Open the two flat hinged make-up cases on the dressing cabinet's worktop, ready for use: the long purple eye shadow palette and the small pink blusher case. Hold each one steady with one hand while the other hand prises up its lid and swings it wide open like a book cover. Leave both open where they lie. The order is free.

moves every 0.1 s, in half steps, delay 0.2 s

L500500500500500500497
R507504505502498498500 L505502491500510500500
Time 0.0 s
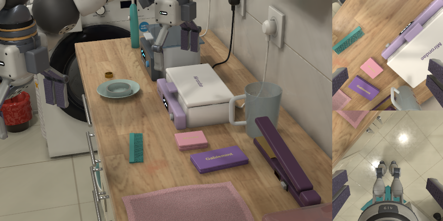C527 R438614456500600500447500415120e386577418 L501622538500600500553500585120e445581504

R516510517504496496494 L512504477500528500491
R525518528503492494500 L518506462500548500500
R534524537505488491497 L523508451500566502494
R538526540507486489500 L525510449498576502500e506506499
R538528542509488487496 L527512447498582502493
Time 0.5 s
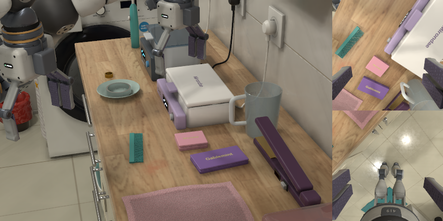C527 R442616460503600502450503413112e388577419 L503623532500600500572500570108e444581504

R538528542509486487500 L525514449498584502500
R538528542509486487497e525520508 L524514453498582502494
R540526542507486487500e525522510 L520514458496582502500
R540528542507486485495e523520510 L518516462496582502494
R540528542509484485500 L517516466496582502500
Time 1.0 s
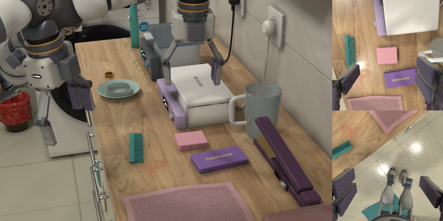C527 R452624470512599509462513409104e394581422 L510626520497600501600503504091e447582505

R540528542508484483496 L517516468496582504494
R540528540508484483500 L515516472496582504500e517510510
R540526540506484481495 L514518477494582503495e515512505
R538528542506484481500 L510518481494582503500e513510505
R540528542508482479495 L508516483494580505500e513508509
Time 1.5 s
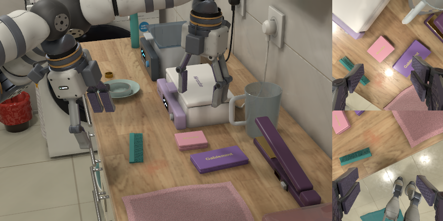C527 R462631481523596518477523405091e400586425 L514630511494600501577506436076e451584507

R540528540508482479500 L507516487494576505500e511506509
R540526536506482477500 L505516489492572503500e507498511
R536526535506482477493 L504520496494564503500e506480538
R533524533506482477500 L502516498494558503497e509466571
R533526533506482477495 L502514498494556503500e517470593
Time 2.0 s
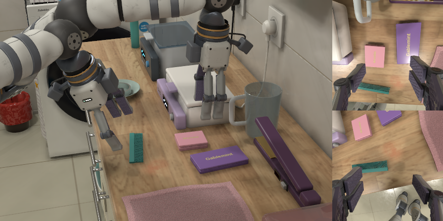C527 R472638491535590527496530405081e404591427 L516635508491600501520503402073e454586509

R537526532503482474500 L502514496494556501500e524484598
R539526532505480469500 L502514498494554501500e530504596
R537528530505478465500 L500516500494548501500e529518588
R535526527502478464500 L500516504494538499500e526522576
R530522521502478464500 L499518508496520496500e516514559
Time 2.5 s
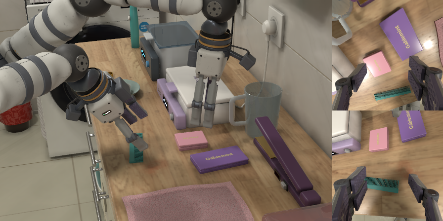C527 R481645499549579537519532407071e408597428 L516639508490599502472499404070e459582530

R526520516502480464500 L497520512498500496500e504506544
R519516508501484470500 L493522515500474496500e500502544
R513512505500488478500 L492526521501450494500e499506554
R506504501501494486500 L492524525501438492500e494502559
L491524527499436492500
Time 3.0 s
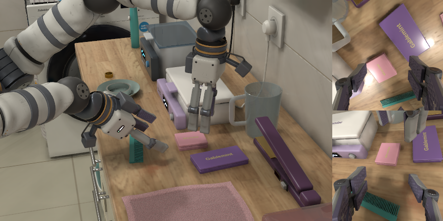C527 R487650504561564547541525412071e410603425 L515644510492600500466498406070e462585545

L490518525499446492500
R500500500 L490516525499458494500e488496537
L495510515500476496500e495504527
L499504506
hold
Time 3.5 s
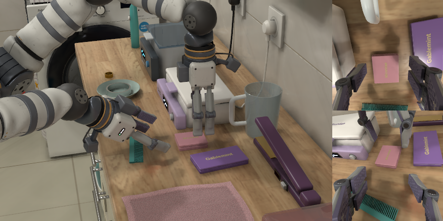C527 R488650504564560549545523414071e410603424 L513649517500600498516498401070e459584557

hold
hold
L500514502
L498526502
L498534502
L498530502
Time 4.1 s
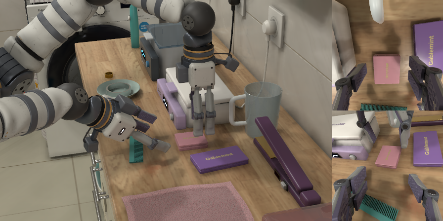C527 R488650504564560549545523413071e410603424 L513649517501600498518498402070e459584559

L500522500
L500514500
L500508500
hold
hold
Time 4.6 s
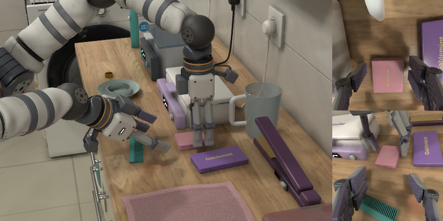C527 R488650504564560549545523413071e410603424 L513657517501600498518498402070e460586559

L500500500500500500474
hold
hold
hold
hold
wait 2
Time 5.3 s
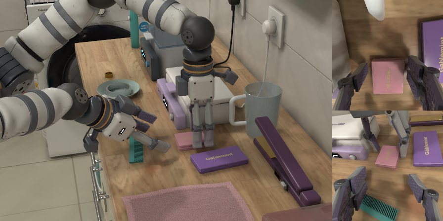C527 R488650504564560549545523413071e410604424 L513657517501600498518498402058e460586559

hold
L500498500500498500500
L496494498500494500500
L489490495500488500500
L481490492500480500500e495498511
R502502502 L477494490500476500500e500508520
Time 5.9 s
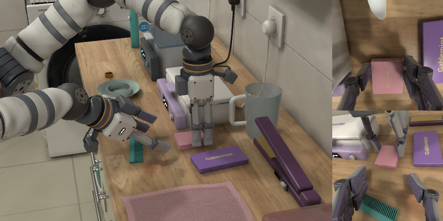C527 R488650504564560549545523413071e410604424 L512657517501600498521498402054e460586559

R515512509 L475498490500474502500e502514524
R526522518 L477502490498474502500e502512520
R530530517 L479508492498478502500e501510514
R525528514 L485512493500484500500e501506508
R517522508 L491510495
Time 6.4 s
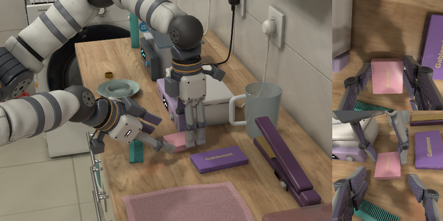C527 R492653506564560549545523414071e411606427 L506656515501600498541498409054e459587564

R508514503
hold
R502502500
hold
R500500500498500500473
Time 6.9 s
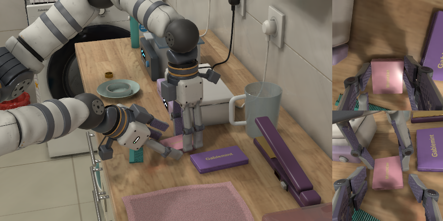C527 R495657508564560549545523413071e414610430 L505657514501600498546498411054e460588564

hold
R500500500
hold
hold
hold
hold
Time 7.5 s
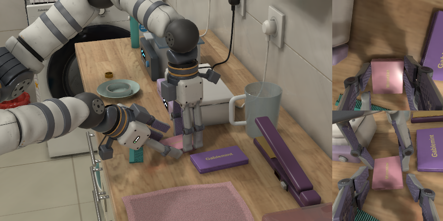C527 R495657508564560548545522413064e414609431 L505657514501600498546498411054e460588564

hold
L498500500498500500500
L498498502490500497500e501524534
L498496504481500492500e501548566
L496494504473500487500e497570589
R502502498506500501510 L497492506464500483500e488582598
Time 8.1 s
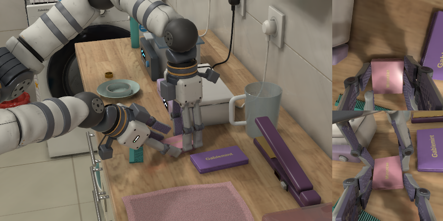C527 R495657508564560548545520413054e414609431 L505657514502600496546495411054e460589566

L497492508464500485500e482584586
L497494508466502485507e477584577
R502500500500502500497 L497494508466502485500e472580567
R502500500500500500493 L497494506468500485500e473580555
L498496504481500490500
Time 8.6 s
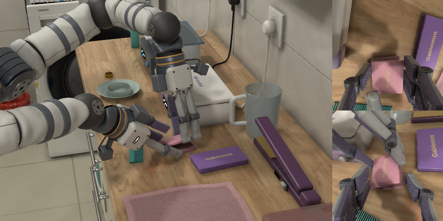C527 R495657508564560549545522414062e414610430 L504655516515595471544468416054e457608587

L500500502
hold
hold
hold
R500500498500502502496
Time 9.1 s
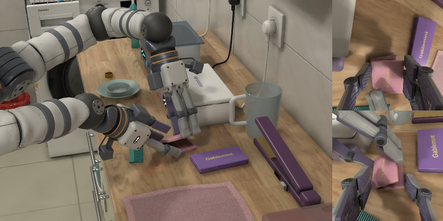C527 R495657508564560549545522414058e414610431 L504654517522588458540452422055e453618595

hold
hold
R502500498500500500500
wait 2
R502500498500502500530
hold
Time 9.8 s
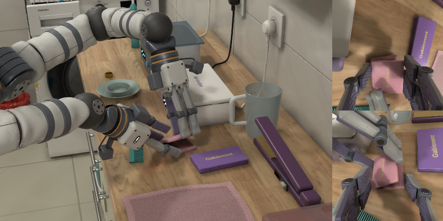C527 R495657508563560549545522414058e414610431 L504655517522588458540452422055e453618595

hold
hold
hold
R500500500
hold
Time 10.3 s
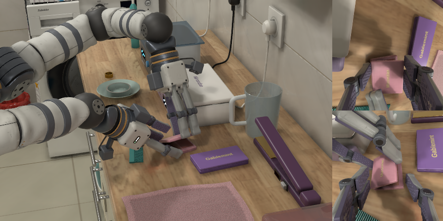C527 R495657508564560548545522413062e414609431 L504655517522588458540452422055e453618595

hold
R500498502 L500500500500500500510
R501488508496500498500
R500480516489500495500
R491486529483500492500e499478532
R485498536481500490500 L500500500502500502500
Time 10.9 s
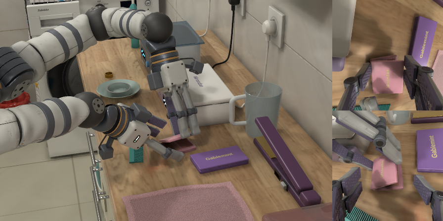C527 R495656508564560548545521413088e414609431 L504655517522588458540453422055e453618595

R487510527487500493500 L502496498517500508500
R493512513 L503492494532500515500e537436444
R498516500 L503494492540500520500e549442425
R500516500 L503496492542500522500e548456419
L502502496542500522500
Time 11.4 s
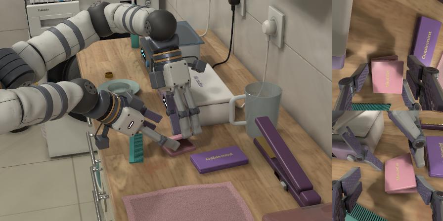C527 R493656514568561541545509411088e414605439 L504654516517593468543464417065e456612589

L500504498542500522500
R498506502 L498508502542500522500
L497506506538500518500
L497494510525500512500
L495482515
